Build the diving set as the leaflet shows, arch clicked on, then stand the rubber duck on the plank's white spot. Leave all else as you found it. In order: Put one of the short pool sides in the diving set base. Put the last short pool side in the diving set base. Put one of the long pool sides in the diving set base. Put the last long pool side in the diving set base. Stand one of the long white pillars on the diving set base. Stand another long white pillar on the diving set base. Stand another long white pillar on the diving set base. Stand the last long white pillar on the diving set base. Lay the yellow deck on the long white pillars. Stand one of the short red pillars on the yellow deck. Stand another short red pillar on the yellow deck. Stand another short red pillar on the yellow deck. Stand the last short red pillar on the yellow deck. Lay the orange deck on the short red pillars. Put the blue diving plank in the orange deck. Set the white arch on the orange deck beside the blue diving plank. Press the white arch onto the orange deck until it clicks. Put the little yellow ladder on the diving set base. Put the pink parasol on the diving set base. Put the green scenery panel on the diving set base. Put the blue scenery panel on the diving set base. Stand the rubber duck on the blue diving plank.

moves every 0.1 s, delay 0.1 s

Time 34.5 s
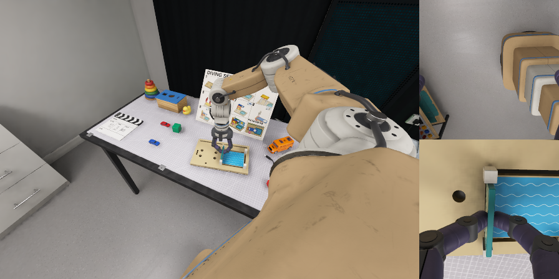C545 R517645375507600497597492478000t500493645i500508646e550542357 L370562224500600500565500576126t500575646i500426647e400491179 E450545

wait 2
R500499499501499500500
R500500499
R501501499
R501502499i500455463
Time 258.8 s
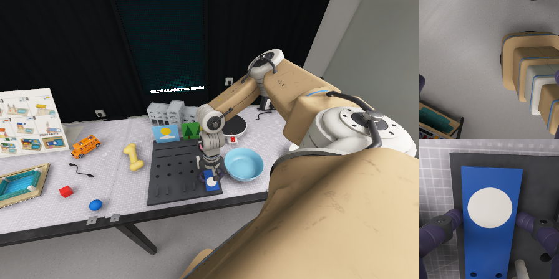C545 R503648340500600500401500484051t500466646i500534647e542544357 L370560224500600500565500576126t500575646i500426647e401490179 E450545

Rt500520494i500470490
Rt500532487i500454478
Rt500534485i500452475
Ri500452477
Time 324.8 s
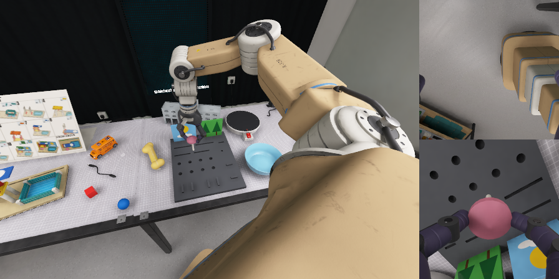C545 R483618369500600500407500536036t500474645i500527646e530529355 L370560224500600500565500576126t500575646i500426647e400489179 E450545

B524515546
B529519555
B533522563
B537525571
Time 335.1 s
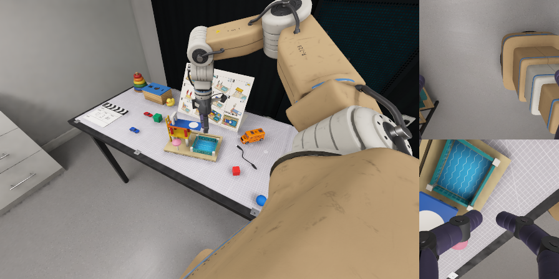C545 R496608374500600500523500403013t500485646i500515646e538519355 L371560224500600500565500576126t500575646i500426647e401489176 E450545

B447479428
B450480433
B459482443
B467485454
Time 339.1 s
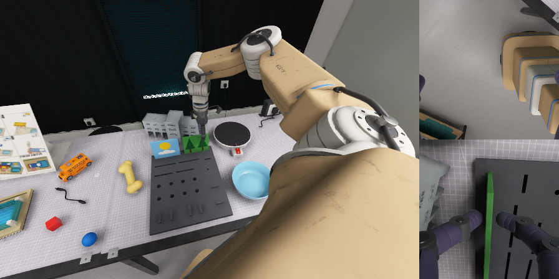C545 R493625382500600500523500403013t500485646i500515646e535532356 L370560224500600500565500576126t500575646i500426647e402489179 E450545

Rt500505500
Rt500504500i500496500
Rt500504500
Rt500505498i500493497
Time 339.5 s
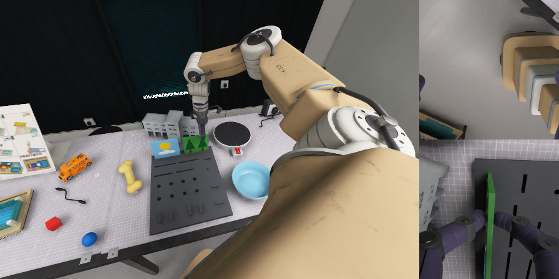C545 R493625382500600500522500402004t500491646i500511647e535532356 L370560224500600500565500576126t500575646i500426647e402489179 E450545

R500499499t500517491i500475486
Rt500527482i500461472
Rt500530479i500458467
Ri500458468
hold
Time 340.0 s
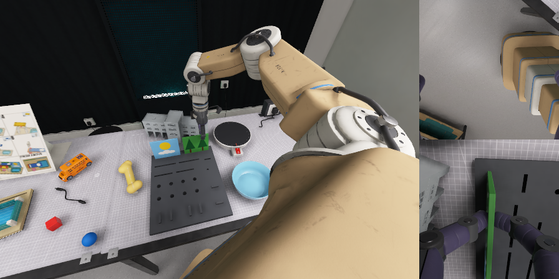C545 R493626382500600500522500402000t500494644i500509645e534532356 L370560224500600500565500576126t500575646i500426647e402489179 E450545

hold
Rt500528481
hold
R502498499
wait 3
R501491498
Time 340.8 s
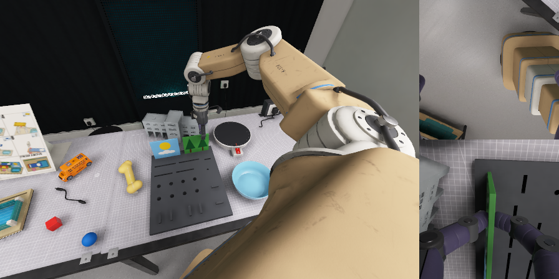C545 R493626382500600500522500402000t500494644i500509645e535532356 L370560224500600500565500576126t500575646i500426647e402489179 E450545

R501483498
R499473497500504500500
R498467496500508500500
R497461495500512500500
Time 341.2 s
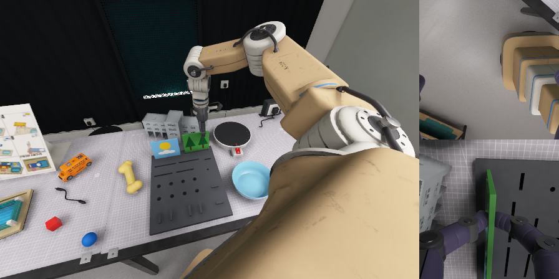C545 R493621382500600500521500402000t500494644i500509645e536529355 L370560224500600500565500576126t500575646i500426647e402489179 E450545

R496458494500515500500e495478495
R495458493500516500500e492472492
R495459493500516500500e491470490
R496462494500514499500e490473489
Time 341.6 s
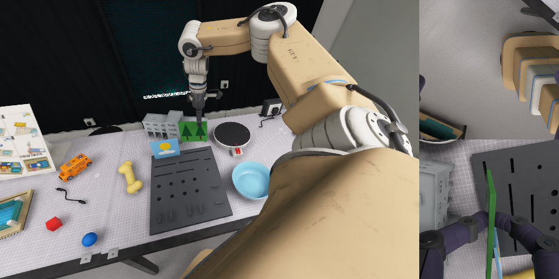C545 R491605381499600500503500400000t500494644i500509645e536520354 L370560224500600500565500576126t500575646i500426647e401490179 E450545

R497468495500512499500e490480491
R498477496500509500500e492488494
R499484497499506500500e495493495
R500492498
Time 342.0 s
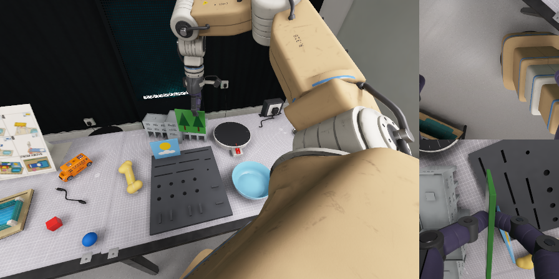C545 R490590379500600501482501402000t500494644i500509645e535510350 L370560224500600500565500576126t500575646i500426647e401490179 E450545

hold
hold
hold
hold
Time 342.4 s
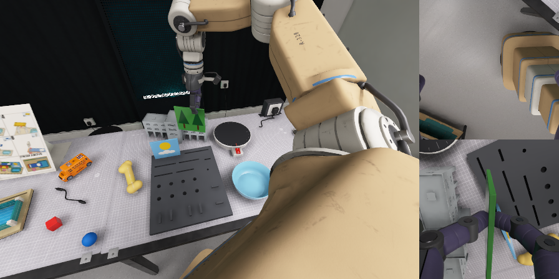C545 R489588379500600500480500402000t500494644i500509645e534509349 L370560224500600500565500576126t500575646i500426647e402489179 E450545

hold
B503506505
B508516514
Ri500457467 B513528524
R497497496501500500500 B518539534
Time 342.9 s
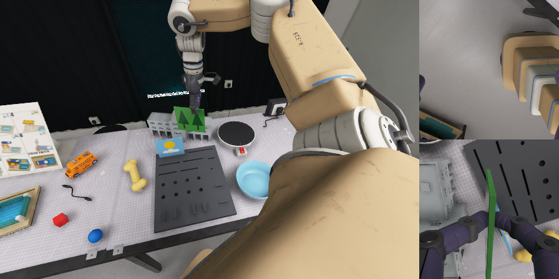C545 R488589378500600499480499402000t500494644i500509645e535509349 L369560224500600500565500576126t500575646i500426647e401489180 E450545

R498497497 B522548542
B525553547
B527558551
B526558550
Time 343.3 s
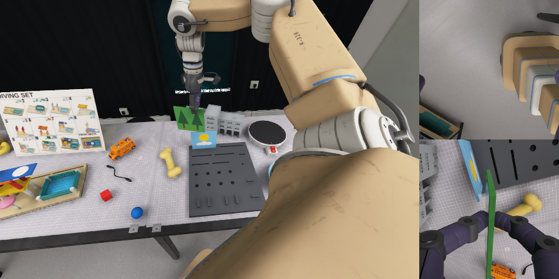C545 R489588379500600500480500402000t500494644i500509645e539509350 L370560224500600500565500576126t500575646i500426647e403490182 E450545

B525556548
B524552545
B521545539
B517535531
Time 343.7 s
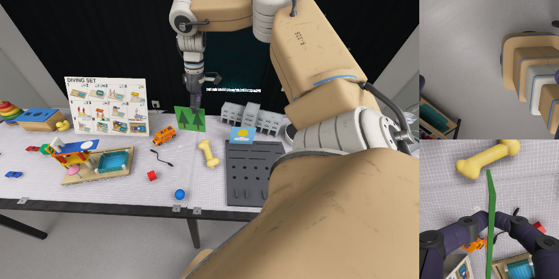C545 R490588379500600500480500402000t500494644i500509645e540509350 L370560224500600500565500576126t500575646i500426647e404489182 E450545

B512524521
B506511510
R505500501 B504504505
B507501506
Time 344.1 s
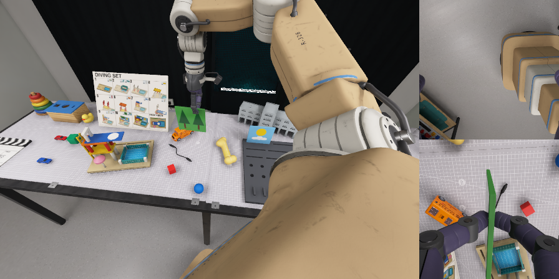C545 R490588379500600500480500402000t500494644i500509645e537509350 L371560224500600500565500576126t500575646i500426647e403489180 E450545

B513501510
B519501514
B525502519
B531503524
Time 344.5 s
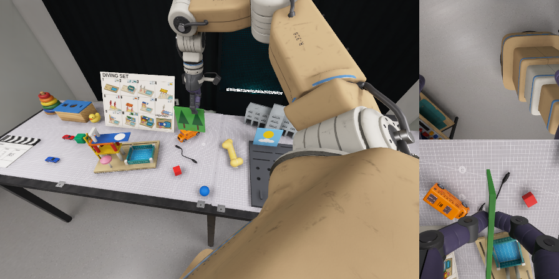C545 R489588379500600500480500402000t500494644i500509645e535510349 L370560225500600500565500576126t500575646i500426647e402490180 E450545

B535504527
B538505529
B541505532
B542505533
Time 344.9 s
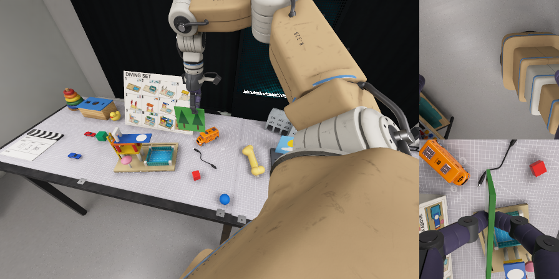C545 R489588379500600500480500402000t500494644i500509645e537509348 L370560224500600500565500576126t500575646i500426647e402490179 E450545

B544505534
B543505533
B543506533
B541506532
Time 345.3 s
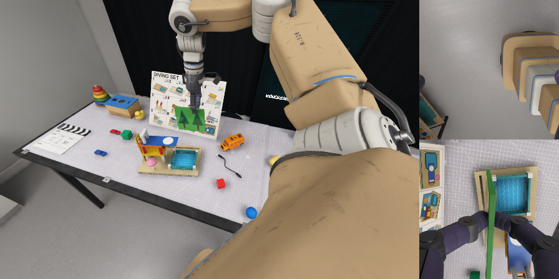C545 R489588379500600500480500402000t500494644i500509645e538509348 L370560224500600500565500576126t500575646i500426647e403489179 E450545

B537504529
B533504526
B528503521
B524503518
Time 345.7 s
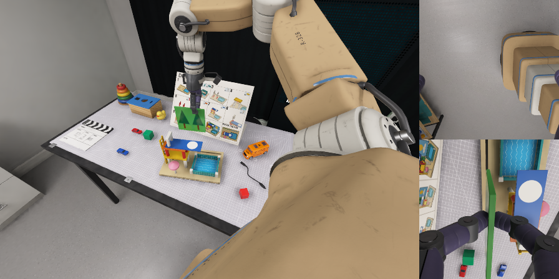C545 R490588379500600500480500402000t500494644i500509645e538509348 L370560224500600500565500576126t500575646i500426647e403489178 E450545

B517502513
B511501508
hold
hold
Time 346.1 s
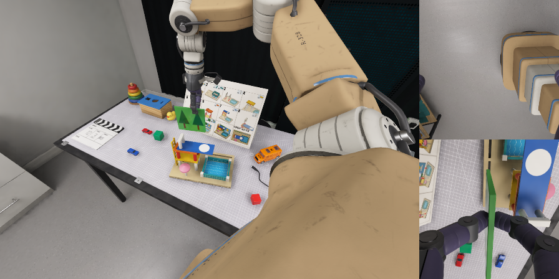C545 R490588379500600500480500402000t500494644i500509645e536509349 L371560224500600500565500576126t500575646i500426647e402489178 E450545

hold
hold
hold
hold
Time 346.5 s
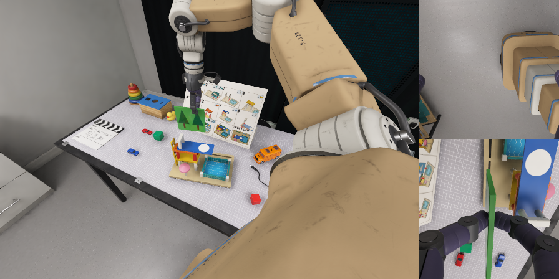C545 R489588379500600500480500402000t500494644i500509645e534509350 L370560224500600500565500576126t500575646i500426647e401489179 E450545

hold
hold
R501509499
R501521499499500501500
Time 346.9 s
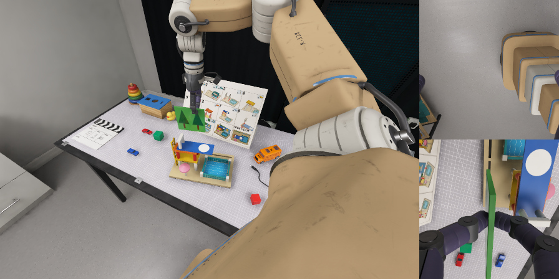C545 R489589379500600500480500402000t500494644i500509645e535509350 L370560224500600500565500576126t500575646i500426647e401489179 E450545

R501534499
R502541500499500501500
R502544500498500502500
R502541499
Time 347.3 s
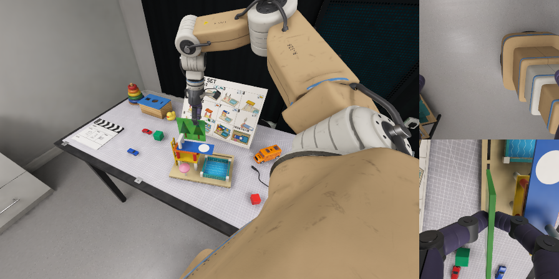C545 R490605379499600498480498402000t500494644i500509645e535517353 L370560224500600500565500576126t500575646i500426647e401489179 E450545

R502534499
R501525499500500501500
R501516499
R501508499
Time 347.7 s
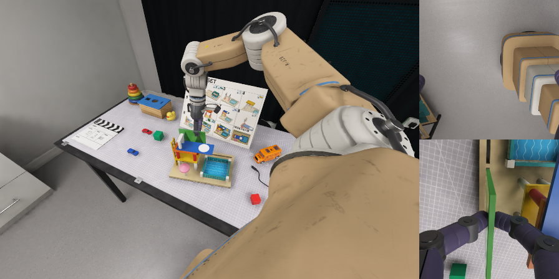C545 R490619379498600496480496402000t500494644i500509645e535526355 L370560224500600500565500576126t500575646i500426647e401489179 E450545

R501505499
R500504498
hold
hold
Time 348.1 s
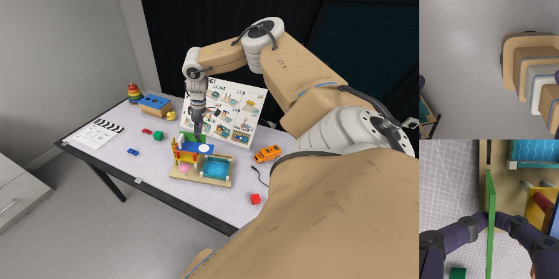C545 R490622379497600497480496402000t500494644i500509645e535528355 L370560224500600500565500576126t500575646i500426647e401489179 E450545

hold
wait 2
R500498499
hold
hold
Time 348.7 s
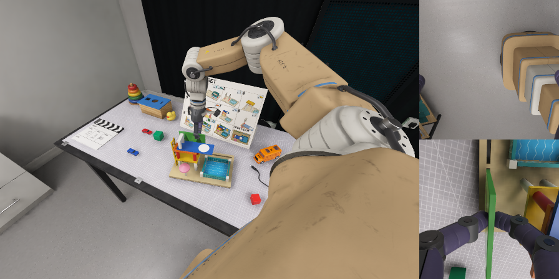C545 R490621379497600497480496402000t500494644i500509645e534528355 L370560224500600500565500576126t500575646i500426647e401489179 E450545

hold
R501499498
R501500498t500528482i500457466
R500501499499500501500
R500501499
R501501499
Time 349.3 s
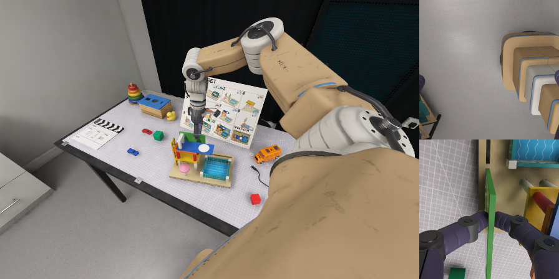C545 R490622379497600497480496402000t500494644i500509645e534528355 L370560224500600500565500576126t500575646i500426647e401489179 E450545

R501502499
R501502498
R501502498e497507500
R500503499e498509501
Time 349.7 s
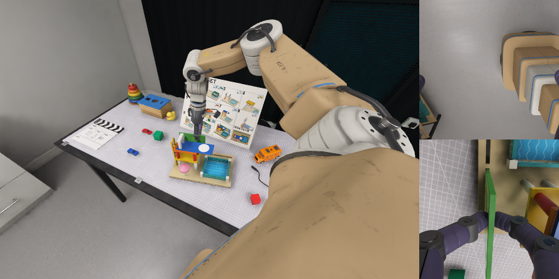C545 R490623379496600496480495402000t500494644i500509645e534529355 L370560224500600500565500576126t500575646i500426647e401489179 E450545

R500504499e496511500
R500505499
R501504498
R501502499
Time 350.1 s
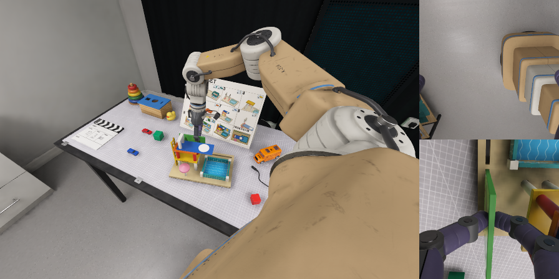C545 R490626379497600496480495402000t500494644i500509645e534533356 L370560224500600500565500576126t500575646i500426647e402489179 E450545

hold
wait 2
R501499499
hold
hold
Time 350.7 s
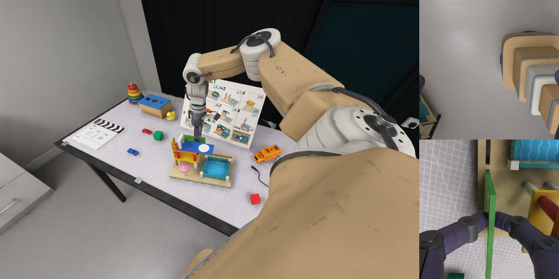C545 R490626379496600496480495402000t500493645i500509645e534533356 L370560224500600500565500576126t500575646i500426647e401489179 E450545

hold
Rt500520488i500467478
Rt500506497i500489495
Rt500499500i500501500
Rt500497500i500503500
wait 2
R500495499
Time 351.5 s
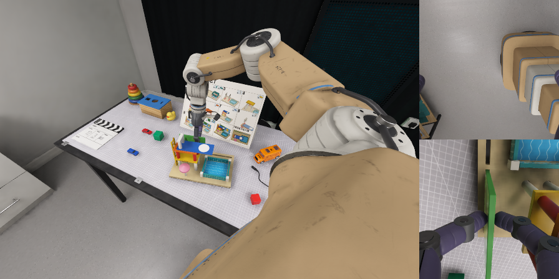C545 R490626379496600496480495402006t500490645i500512645e534533356 L370560224500600500565500576126t500575646i500426647e401489179 E450545

R500485498
R501477498500498500500t500499500
R504476500501493500500t500497501i500501501
R506479502502487499500t500497501i500502501
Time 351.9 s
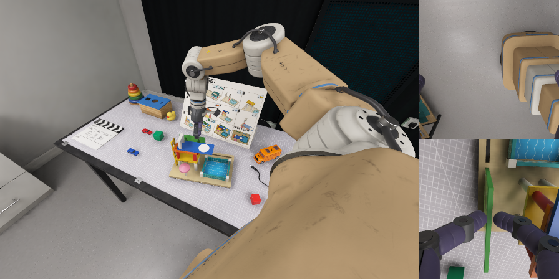C545 R490620379496600496482495402006t500489645i500512645e535530356 L370560224500600500565500576126t500575646i500426647e402489179 E450545

R508483503502484498500t500497501
R508486502502483498500
R507489502502485499500
R507491502502487499500t500499500
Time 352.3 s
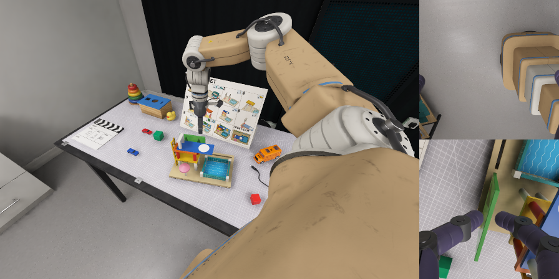C545 R492614381499600498502498400011t500486646i500514646e537526355 L370560224500600500565500576126t500575646i500426647e401489179 E450545

R505493501501490499500
R503494500501494499500
hold
R501498499500499500500
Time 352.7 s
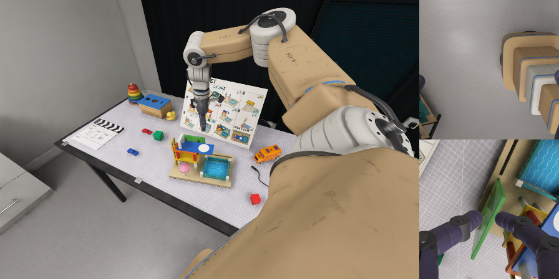C545 R494612382500600500517500401012t500485646i500514646e538524355 L370560224500600500565500576126t500575646i500426647e401489179 E450545

hold
hold
B499500499
B493499495
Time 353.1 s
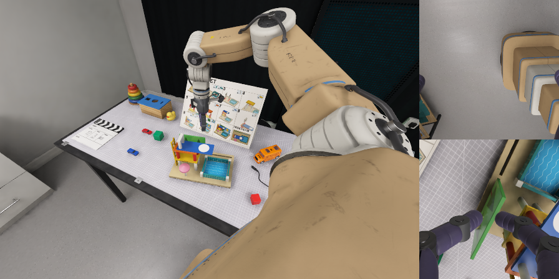C545 R494612382500600500517500402012t500485646i500514646e538524355 L370560224500600500565500576126t500575646i500426647e401489179 E450545

B482498488
B469496480
B457495473
B448494466
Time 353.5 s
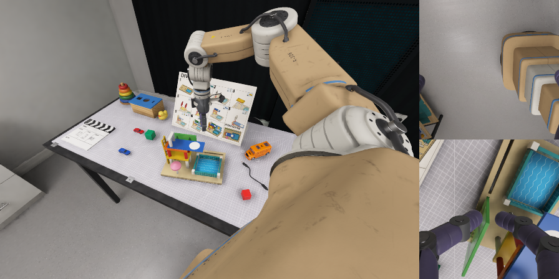C545 R495612381500600500517500402012t500485646i500514646e537524356 L371560224500600500565500576126t500575646i500426647e402489178 E450545

B441494461
B436494458
B433494457
B436493458
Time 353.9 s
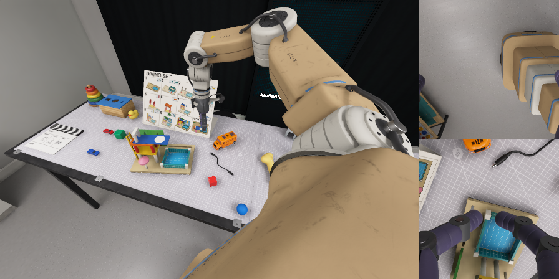C545 R495612381500600500517500402012t500485646i500514646e534524357 L370560224500600500565500576126t500575646i500426647e399489179 E450545

B439493460
B445494464
B452495469
B464496477
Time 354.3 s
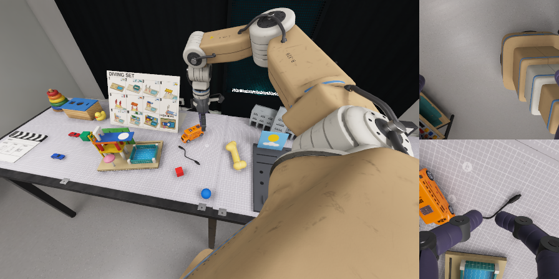C545 R494612382500600500517500402012t500485646i500514646e533524357 L370560224500600500565500576126t500575646i500426647e399490180 E450545

B476497484
R499499499 B488499492
B496495490
B499486478
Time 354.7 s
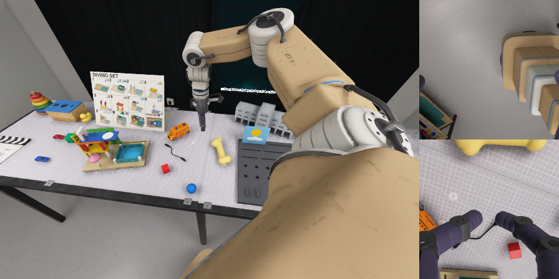C545 R493612382500600500517500402012t500485646i500514646e536524355 L369560225500600500565500576126t500575646i500426647e400490180 E450545

B498474462
B495465448
B494459438
B494457434
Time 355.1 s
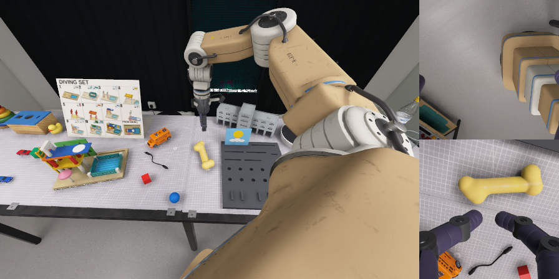C545 R495612382500600500517500402012t500485646i500514646e534524354 L371560225500600500565500576126t500575646i500426647e402489175 E450545

B494461440
B495466448
B497476463
B498488482
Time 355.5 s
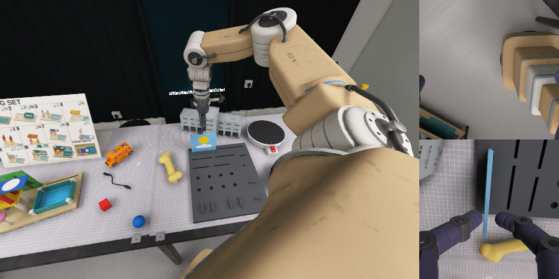C545 R494612381499600500517500402012t500485646i500514646e535524353 L370560224500600499565500576126t500575646i500426647e400489176 E450545

hold
hold
hold
hold
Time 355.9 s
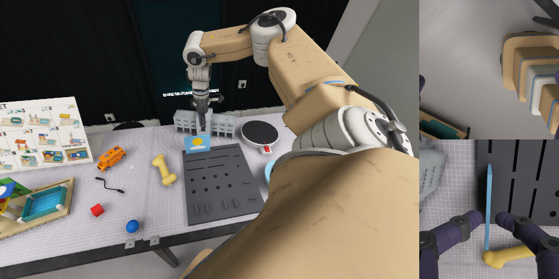C545 R494611382500600500517500402012t500485646i500514646e538524355 L370560224500600500565500576126t500575646i500426647e402490179 E450545

hold
hold
hold
R501509498
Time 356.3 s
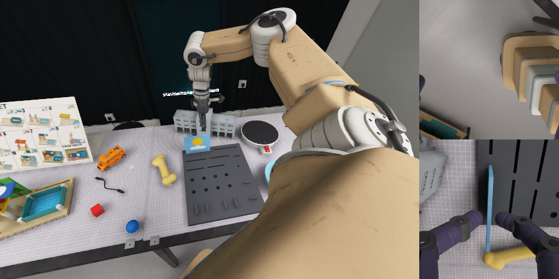C545 R494612382500600500517500402012t500485646i500514646e538524355 L370560224500600500565500576126t500575646i500426647e401489179 E450545

R503521498
R503526498
R502523498
R501518498
